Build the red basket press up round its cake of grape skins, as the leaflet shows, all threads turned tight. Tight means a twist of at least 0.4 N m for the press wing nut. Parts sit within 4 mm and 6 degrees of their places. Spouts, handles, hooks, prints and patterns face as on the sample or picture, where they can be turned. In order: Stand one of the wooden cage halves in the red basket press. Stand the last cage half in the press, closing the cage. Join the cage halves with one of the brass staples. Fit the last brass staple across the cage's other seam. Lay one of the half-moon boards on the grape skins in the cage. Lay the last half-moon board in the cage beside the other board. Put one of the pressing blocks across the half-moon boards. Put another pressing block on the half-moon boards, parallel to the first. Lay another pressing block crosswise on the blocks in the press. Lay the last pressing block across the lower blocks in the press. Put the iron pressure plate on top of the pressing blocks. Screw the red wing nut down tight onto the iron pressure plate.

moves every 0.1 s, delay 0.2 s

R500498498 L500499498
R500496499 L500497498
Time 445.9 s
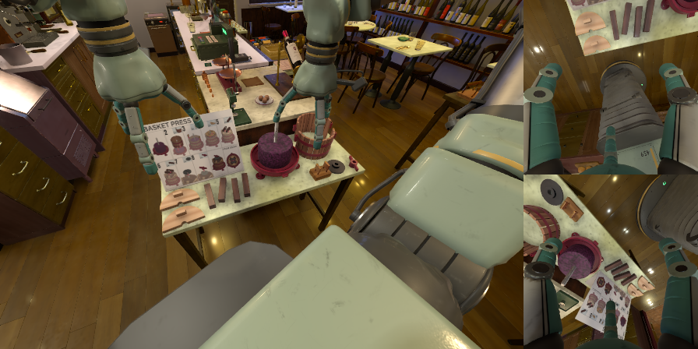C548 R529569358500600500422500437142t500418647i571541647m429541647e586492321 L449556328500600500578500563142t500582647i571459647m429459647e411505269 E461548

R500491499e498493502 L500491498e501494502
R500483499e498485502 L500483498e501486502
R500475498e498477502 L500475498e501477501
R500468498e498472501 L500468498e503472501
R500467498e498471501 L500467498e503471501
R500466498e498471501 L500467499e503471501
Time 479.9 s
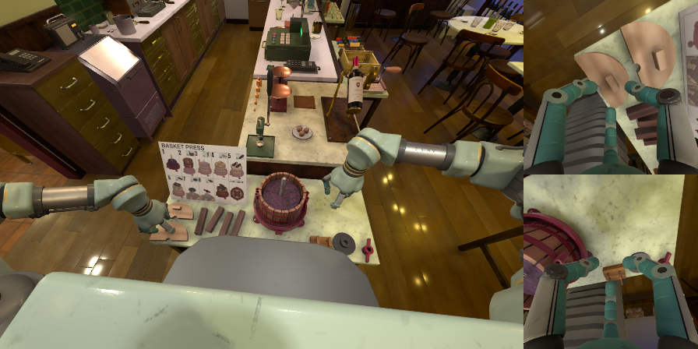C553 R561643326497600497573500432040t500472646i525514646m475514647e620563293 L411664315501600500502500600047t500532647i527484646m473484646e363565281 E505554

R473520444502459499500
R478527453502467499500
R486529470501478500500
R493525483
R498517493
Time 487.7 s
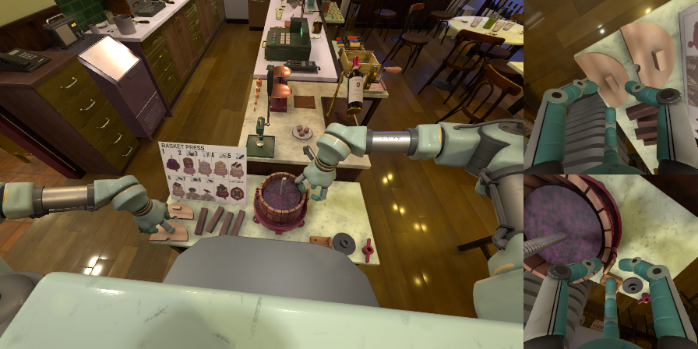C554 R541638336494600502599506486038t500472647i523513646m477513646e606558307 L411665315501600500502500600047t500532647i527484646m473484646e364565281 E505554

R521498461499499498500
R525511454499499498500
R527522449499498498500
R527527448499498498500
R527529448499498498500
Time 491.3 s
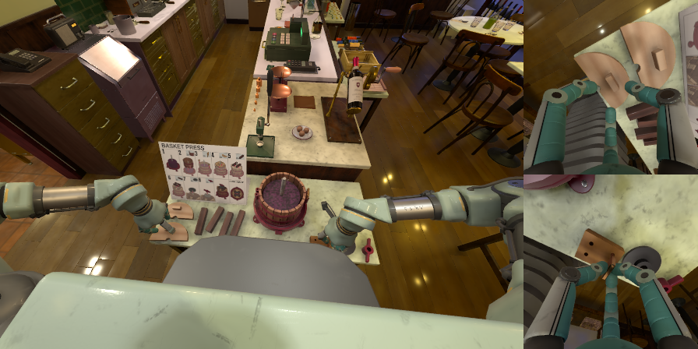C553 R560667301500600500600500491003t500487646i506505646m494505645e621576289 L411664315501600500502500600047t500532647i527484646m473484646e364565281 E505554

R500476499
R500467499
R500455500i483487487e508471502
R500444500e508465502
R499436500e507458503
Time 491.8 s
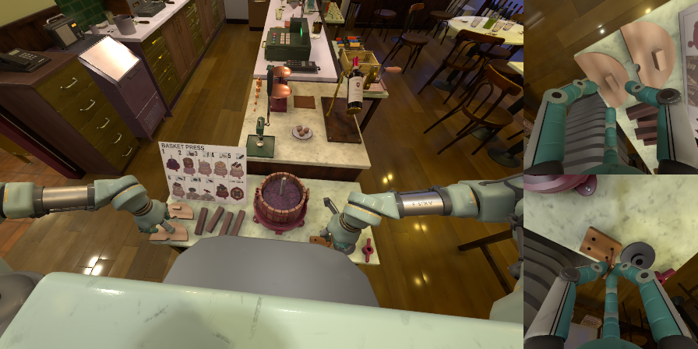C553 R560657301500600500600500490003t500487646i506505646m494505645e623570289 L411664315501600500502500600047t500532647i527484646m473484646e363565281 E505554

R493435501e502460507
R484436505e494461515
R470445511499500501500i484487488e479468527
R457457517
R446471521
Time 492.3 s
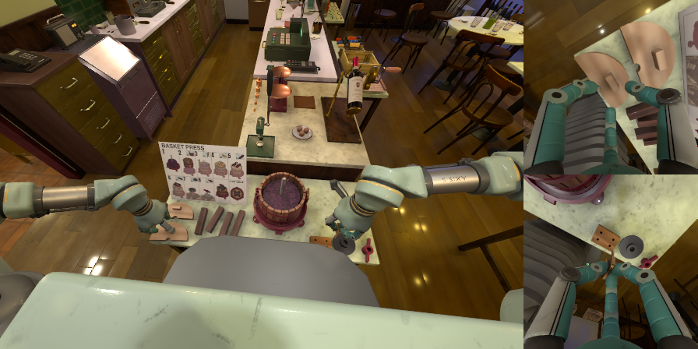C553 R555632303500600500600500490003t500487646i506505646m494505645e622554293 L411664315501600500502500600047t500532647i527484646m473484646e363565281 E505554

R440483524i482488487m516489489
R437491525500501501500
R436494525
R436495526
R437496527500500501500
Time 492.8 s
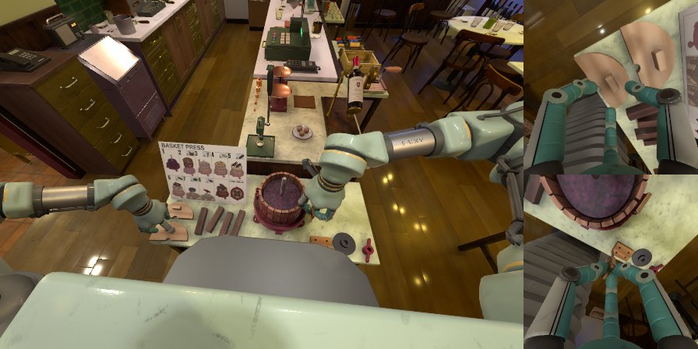C554 R532624312499600499599501490003t500487646i506505646m494505645e602551310 L411664315501600500502500600047t500532647i527484646m473484646e364565281 E505554

R439496529500500502500
R440496532
R445495538500500502500
R451496544
R461502545500500501500
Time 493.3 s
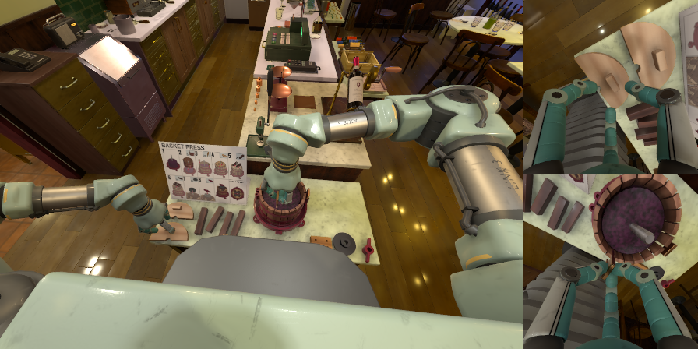C554 R508623325498600498599502490003t500487646i506505646m494505645e578552321 L411664315501600500502500600047t500532647i527484646m473484646e364565281 E505554

R473512540
R484519529
R493520516
R498516506
hold
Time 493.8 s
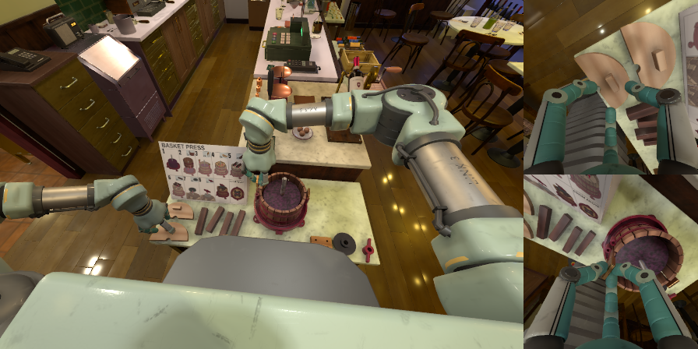C554 R496629340497600498599502490003t500487646i506505646m494505645e565554323 L412664314501600500502500600047t500532647i527484646m473484646e364565281 E505554

hold
hold
hold
R501500498501503502500
R501502497502505502500
R502504497502505502500
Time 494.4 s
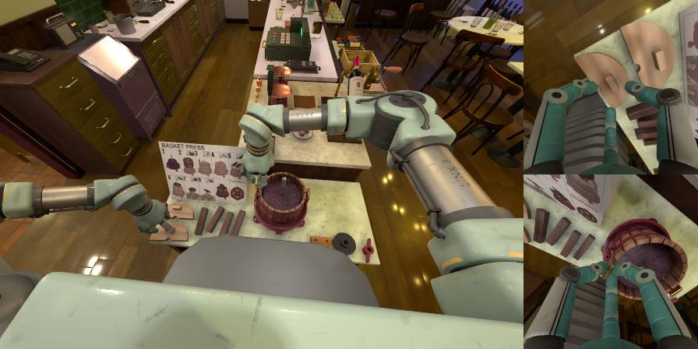C554 R496631341497600498599503489003t500487646i506505646m494505645e565556323 L411664315501600500502500600047t500532647i527484646m473484646e364565281 E505554

R502505498
R501506499
R501506499
R501507499
R501507499
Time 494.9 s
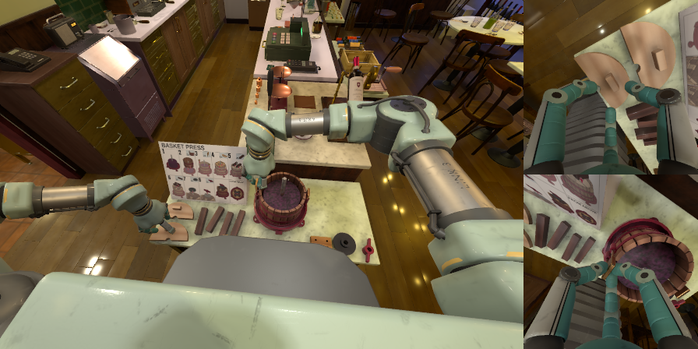C554 R496633340495600500599505485003t500487646i506505646m494505645e566559323 L411664315501600500502500600047t500532647i527484646m473484646e364565281 E505554

R501510499
R501511499
R501512499
R501510499
R500507499
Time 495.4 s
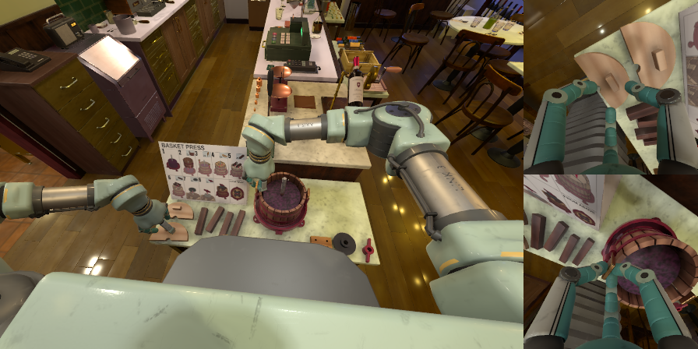C554 R496638340495600500599505485003t500487646i506505646m494505645e565562322 L411664315501600500502500600047t500532647i527484646m473484646e364565281 E505554

R501504499
R501502499
hold
hold
hold
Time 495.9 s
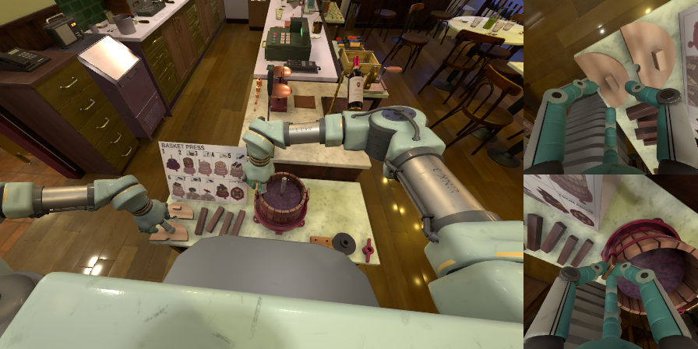C554 R496640340495600500599505485003t500487646i506505646m494505645e565563322 L411664315501600500502500600047t500532647i527484646m473484646e364565281 E505554

Rt500508496i491493494m509494494 L501504498t500495500i497502501m503502501
R501498498t500501500i499500500m501500500 L501511498
Rt500499500i501501500m499501500 L501519498t500495500i496502500m504502500
R501495499t500498500i502502500m498501500 L501524498t500495500i495503500m505503500e508511511
R501488499t500497499i503502499m497502499 L501523498t500495500i495503500m505503500
R501477497t500493499i510505500m491504500 L501518498t500495500i495503500m505503500
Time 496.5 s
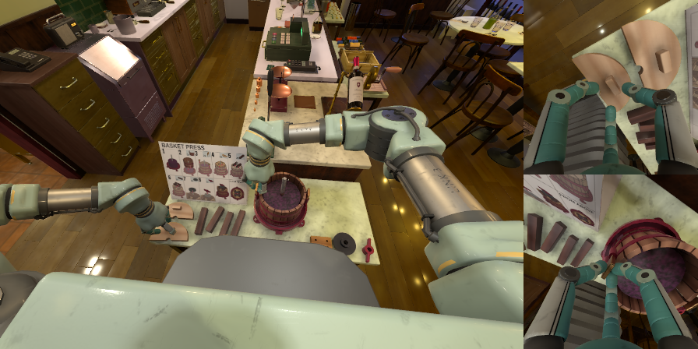C554 R496640340495600500599505485007t500485647i508507647m492506646e565563322 L412670314501600500502500600037t500526647i523487647m477487647e365568282 E505554

R504466486500499500500t500485499i517508500m484508500 L500511499t500495500i495503500m505503500
R509460473500498500500t500478500i522511501m478511501 Lt500495500i495503500m505503500
R516469456500496500500t500485500 L500500499t500495500i495503500m505503500
R524484444500495499500i511505500e528495495 Lt500495500i495503500m505503500
R536500442500494499500e535504492 Lt500501500i495503500m505503500
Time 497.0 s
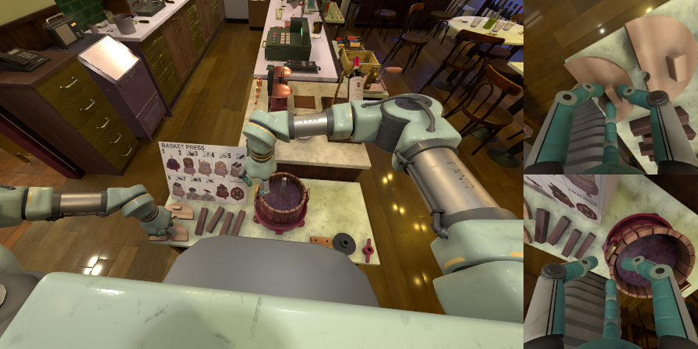C554 R498629334495600500599505487051t500464647i528517647m472516646e569555322 L411675314501600500502500600021t500519647i516491647m484491647e367570284 E505554

R547509448500493499500 Lt500501499i494503499m501501499
R558514458500492499500 Lt500501499i493504499
R564514467500491499500 Li494504499
R568514475499491499500 Li494504499
R570515480499492499500 Lt500496499i495503497m504502499
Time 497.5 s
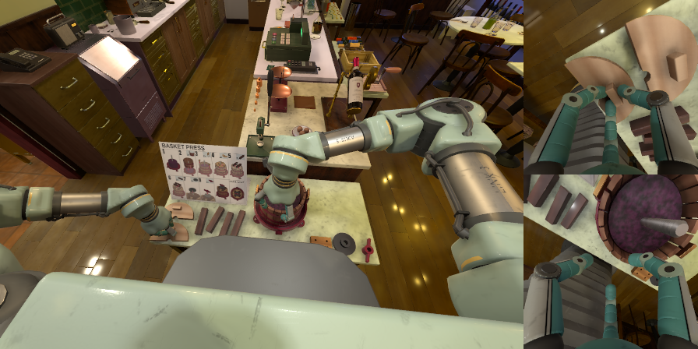C554 R516632314496600501600504497058t500463646i533519646m468519646e587557317 L411675314501600500502500600017t500520647i511493648m486492646e367570284 E505554

R572515484500492499500 L501499499t500490496i489507493m511506495
R572515485500492498500 Lt500485493i482511487m517510490
R572514486500491498500 Lt500484492i481512486m516510489
R572515486500492498500 Li483513487m513509491
R572517487500492499500 Li485513489
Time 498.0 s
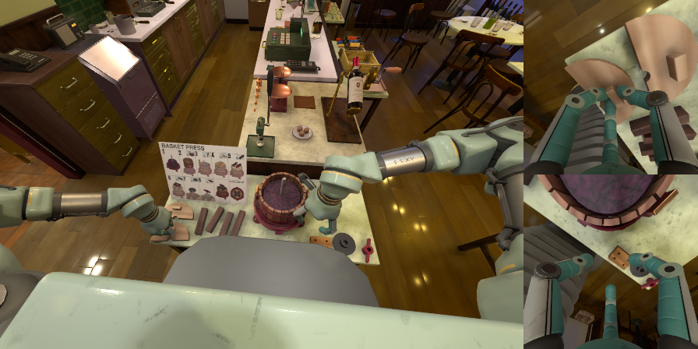C554 R545638308498600500600502509058t500463646i533519646m468519646e612556302 L411675314501600500502500600008t500518646i506494646m492494644e366570284 E505554

R569522488500492499500 Lt500485493m512509493
R562533489500493499500
R552544491500494499500
R537553493500496499500
R523555495 Li486514489m511509492
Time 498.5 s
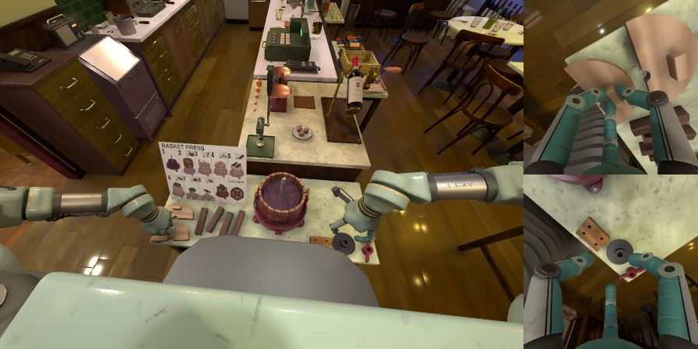C553 R571649304499600500598501519058t500463646i533519646m468519646e630558282 L411675314501600500502500600008t500518646i506494646m492495645e366570284 E505554

R511547497
R504535498
R500519499
hold
R500502499
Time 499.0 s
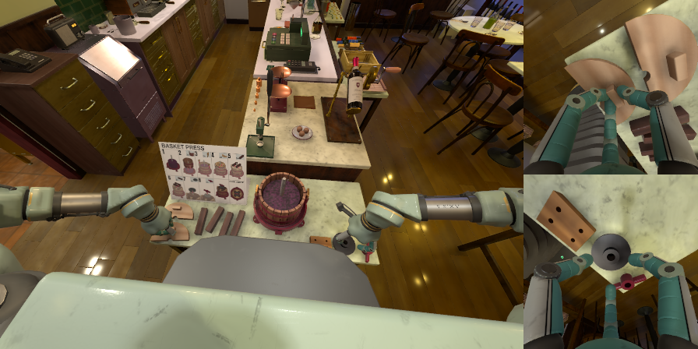C553 R577667302500600500598500521058t500463646i533519646m468519646e630567280 L411675314501600500502500600008t500518646i506494646m492495644e366570284 E505554

Li486515488
hold
hold
L500489499
R500499499500499500500 L501478499t500484492i487515488m510510492
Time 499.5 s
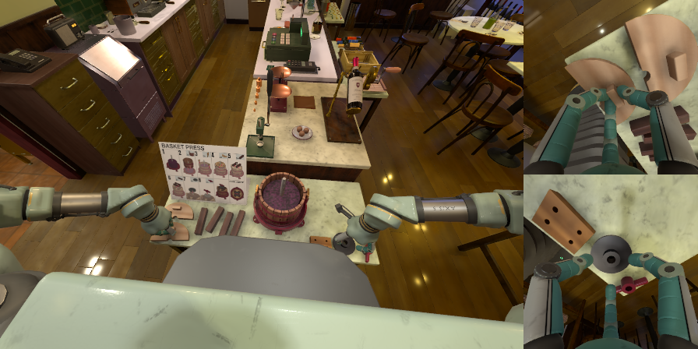C553 R577668303500600500598500521058t500463646i533519646m468519646e629568280 L411675314501600500502500600008t500518646i506495646m493495644e366570284 E505554

L505461499500503501500
L511448498500509501500
L524441497500520500500
L537443496500531500500
L549454495500541500500i488515489m509509493
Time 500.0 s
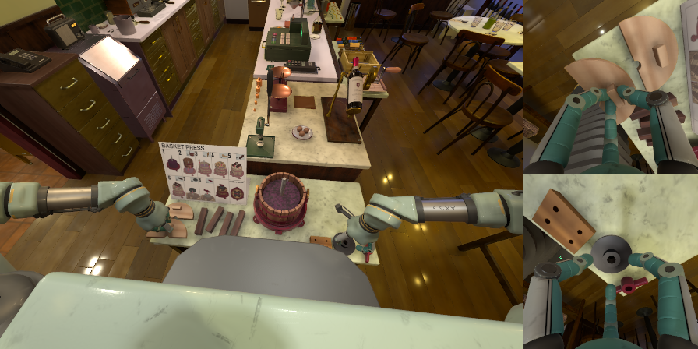C553 R577668302500600500598500522058t500463646i533519646m468519646e630568280 L415659314500600500515500599008t500519646i506495646m492495644e364564282 E505554

L555466494500547500500e522494541
L558475494499550500500
L559479494499551500500
L560480493499551500500
L560480493500551500500
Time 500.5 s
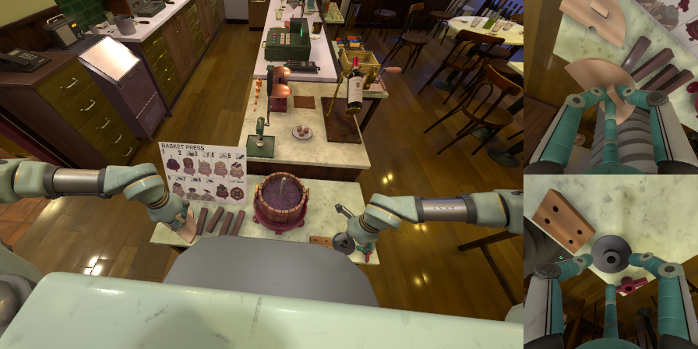C553 R577668302500600500598500522058t500463646i533519646m468519646e629568280 L435647312500600500567500574008t500519646i506495646m492495644e372561297 E505554

L560480493500551500500e555488557
L559480493500550500500t500483492i488516490m508509494
L559481493500550499500
L559481493499551499500
L559481493499551499500
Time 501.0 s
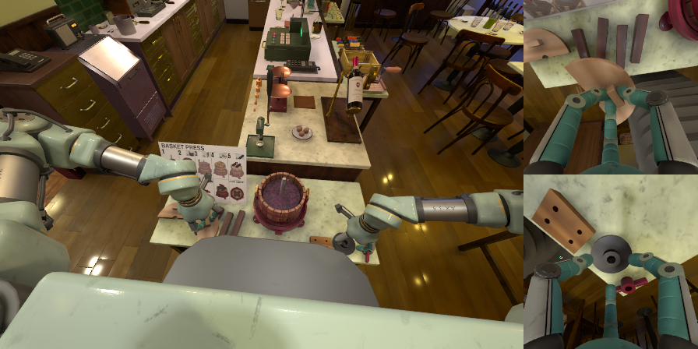C554 R576668302500600500598500522058t500463646i533519646m468519646e629568280 L459639310500600500599501513008t500519647i507495646m492495644e394557319 E505554

L559480494500551500500
L559480496500551499500
L559480499500551499500
L558481503499551499500t501482491i489516489m507509494
L557481508499551499500
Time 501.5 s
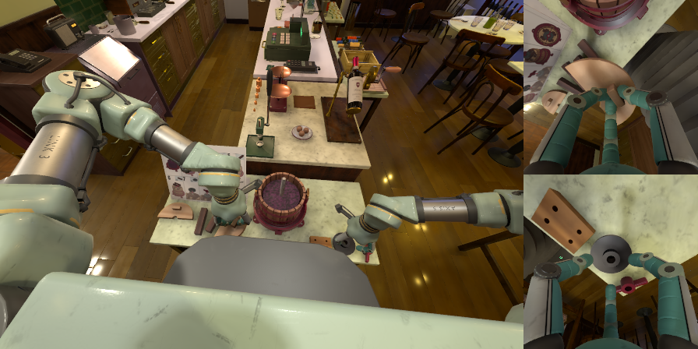C554 R576668302500600500598500522058t500463646i533519646m468519646e629568280 L483632308500600499583500444008t500519647i507496646m492496644e422549332 E505554

L555480517500551499500
L554481526500551499500
L551485537500550499500
L548492544500548499500m506509495
L538507542500539499500
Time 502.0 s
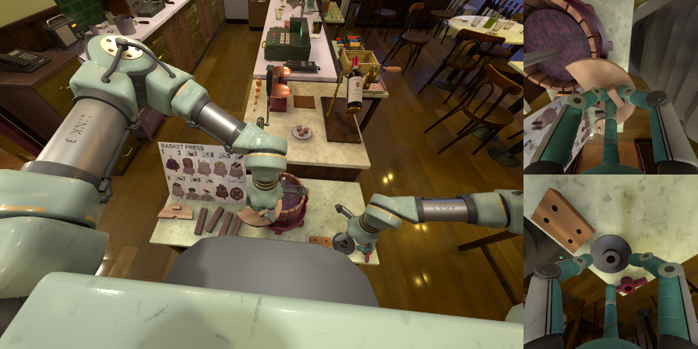C554 R576668302500600500598500522058t500463646i533519646m468519646e629568280 L505625315499600499527499404008t500519647i507496646m492496644e444537334 E505554

L527521533500530499500
L515527520500518499500
L507524509
L502514503
R499498499
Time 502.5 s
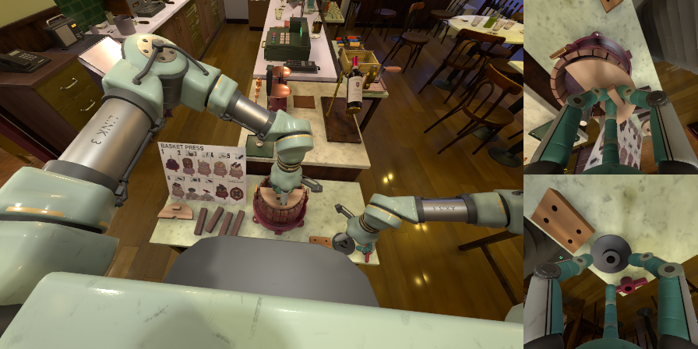C554 R576668302500600500598500522058t500463646i533519646m468519646e629568280 L516632328499600498487498401008t500519647i507496646m492496645e454540334 E505554

L499501499
hold
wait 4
L498498499t501482490m505509495
hold
hold
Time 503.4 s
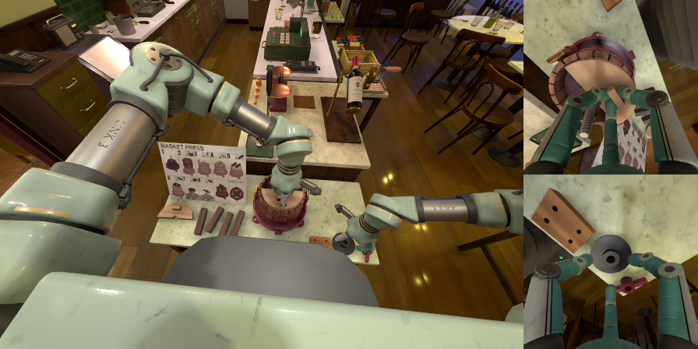C554 R576668302500600500598500522058t500463646i533519646m468519646e629568280 L517634328500600499487499401008t500519647i506496646m492496645e455542334 E505554

hold
L499499502499501501500
L499500504
L500503505
L500505503499500501500
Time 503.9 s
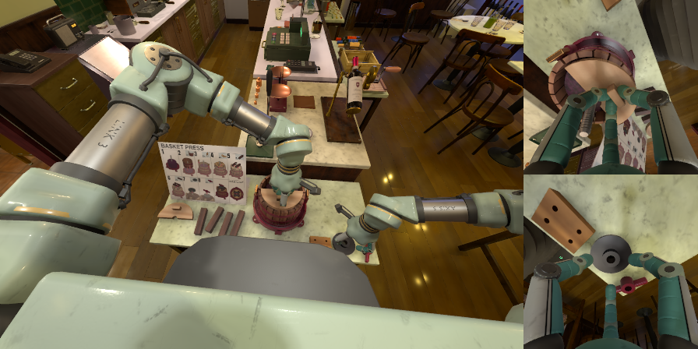C554 R576668302500600500598500522058t500463646i533519646m468519646e629568280 L516634329499600498486498401008t500519646i506496646m491496645e455542334 E505554

L499508502
L499510501
L499513500
L499514499
L499513499
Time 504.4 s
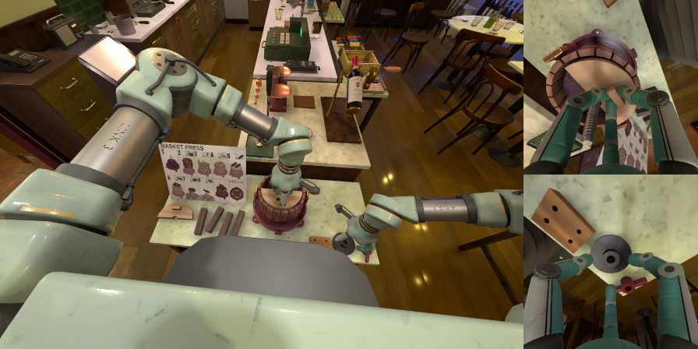C554 R576668302500600500598500522058t500463646i533519646m468519646e629568280 L517638330498600497486497401008t500519646i506496646m491496645e456545334 E505554

L499511498
L499507499t501481491i490515490m504509496
L499504499
hold
L499500499
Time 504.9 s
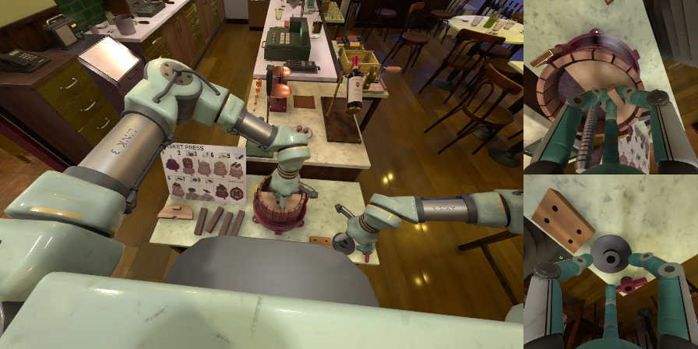C554 R576668302500600500598500522058t500463646i533519646m468519646e629568280 L517643330498600497486497401008t500519646i506496646m491496645e457548334 E505554

hold
hold
Lt500490496i494507496m502505498
Lt500499500i499500500m501500500
L499497499t500501500i501499500m499499500
L499495499t500502500i503499500m497499500
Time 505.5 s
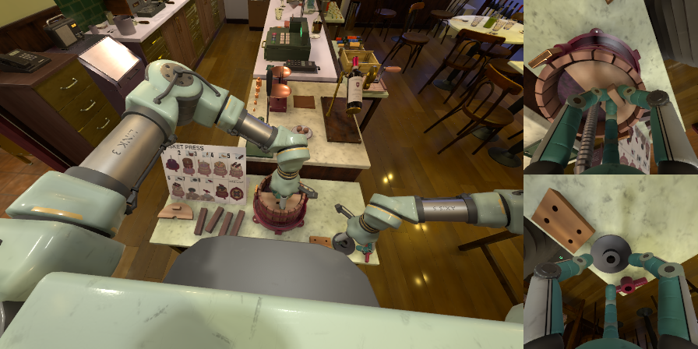C554 R576668302500600500598500522058t500463646i533519646m468519646e629568280 L517643330498600497486497401010t500520647i506495646m491496645e457549334 E505554

L499487499t500503499i504499499m496499499
L499477499t500507499i512495499m490495500
L498460499t500507499i513494500m491494501
L496446498500498500500t500504500m492494502
L489437495500491500500t500498500
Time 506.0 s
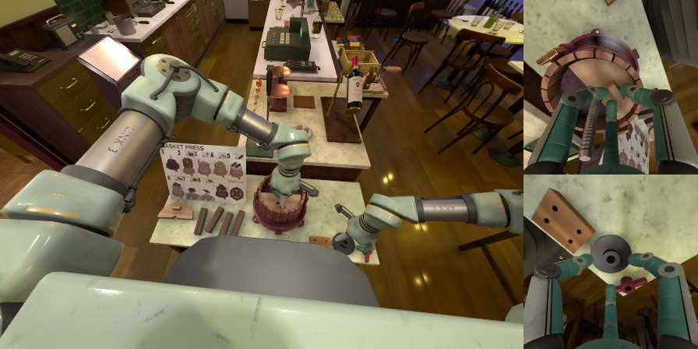C554 R576668302500600500598500522058t500463646i533519646m468519646e629568280 L517638330498600497486497401027t500527646i516491646m483491645e456544334 E505554

L479439490500483500500
L464460485501471500500t500497500
L451484482501460501500
L444506483501453501500
L441517488500450501500
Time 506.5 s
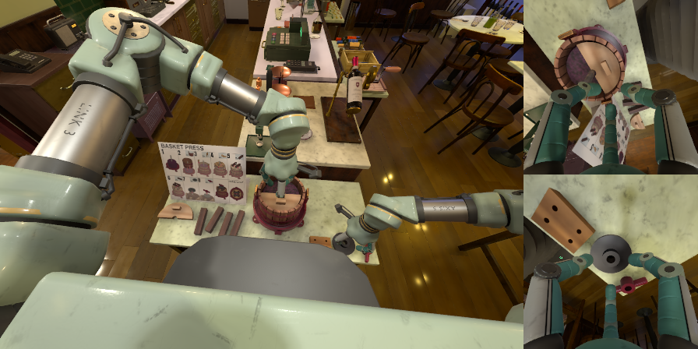C553 R576668302500600500598501522058t500463646i533519646m468519646e629568280 L507618327499600498513498401033t500525646i521488646m479488646e444530333 E505554

L441522493500449501500
L441524497501449501500
L441524501501449501500
L441524503501449501500
L441524506501449501500
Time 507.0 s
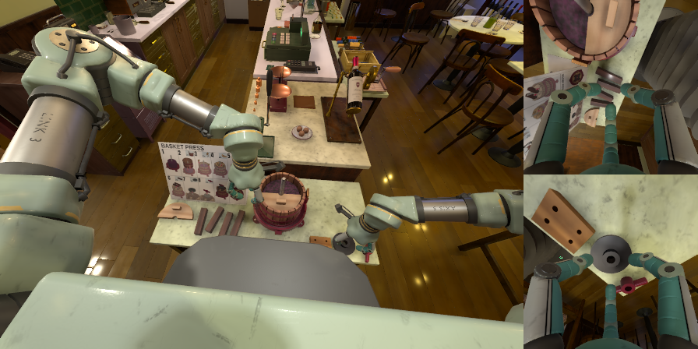C554 R576668302500600500598500522058t500463646i533519646m468519646e629568280 L484627324499600498574499433033t500525646i521488646m479488646e421538331 E505554

L441524508501449501500
L442524508501449501500
L442524509501449501500
L442524509501450501500
L442524509501450501500
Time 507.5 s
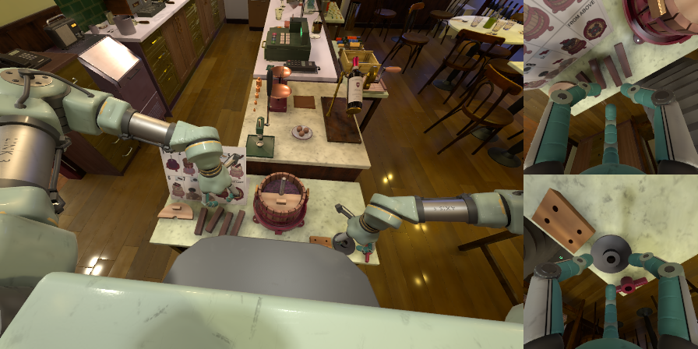C554 R576668302500600500598500522058t500463646i533519646m468519646e629568280 L461637328500600499600500498033t500525646i521488646m479488646e398549322 E505554

L442524509501450501500
L442524509501449500500
L442524509501449500500
L442524509501449500500
L442525509501450501500
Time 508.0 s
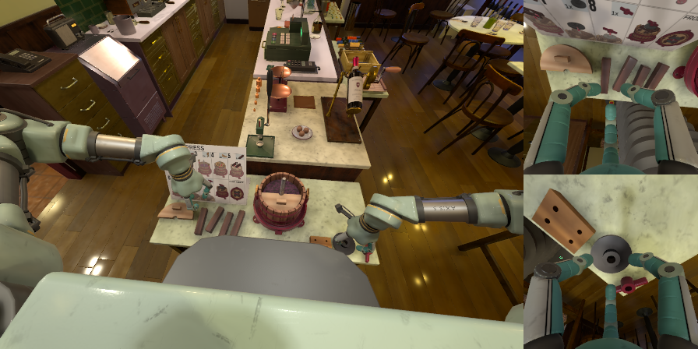C554 R576668302500600500598500522058t500463646i533519646m468519646e629568280 L438647332500600499577501563033t500525646i521488646m479488646e380557307 E505554

L443525509501450501500e479511472
L446528508501453500500
L452530507501458500500
L466528505500471500500
L482524502500484500500
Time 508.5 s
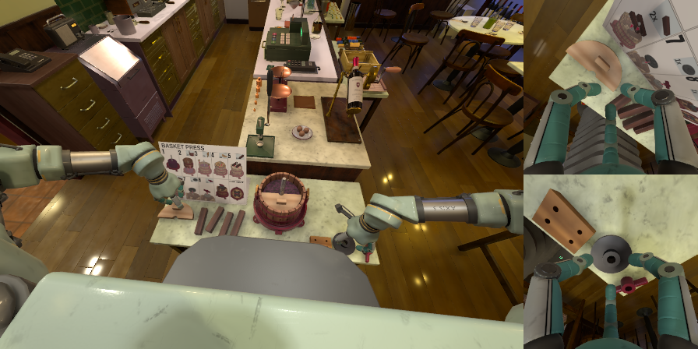C553 R577667302500600500598500522058t500463646i533519646m468519646e629568280 L416658336500600500521500598033t500525646i521488646m479488646e371563296 E505554

L493515500
L499508500
hold
hold
hold
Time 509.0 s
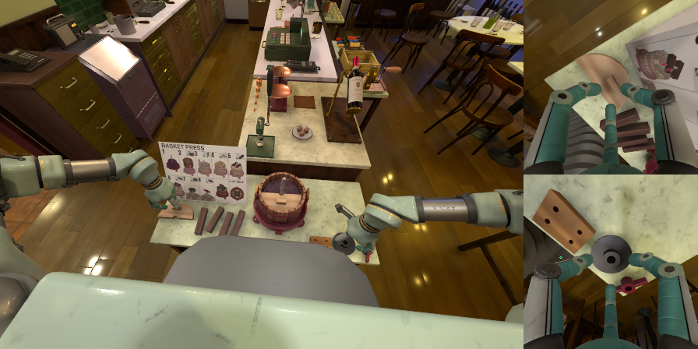C554 R577667302500600500598500522058t500463646i533519646m468519646e629567280 L411665337500600499507500600033t500525646i521488646m479488646e371566295 E505554

hold
hold
L501498499
L502498499
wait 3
L500500499t500505500i504498500m495497500
L500501499t500507500i506497500m493496500
hold
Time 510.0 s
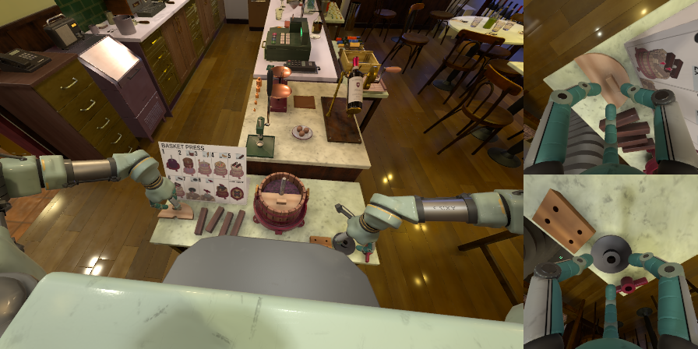C554 R577667302500600500598500522058t500463646i533519646m468519646e629568280 L412665337500600500507500600033t500525646i521488646m479488646e371566295 E505554

Lm497498500
L500500499
hold
hold
hold
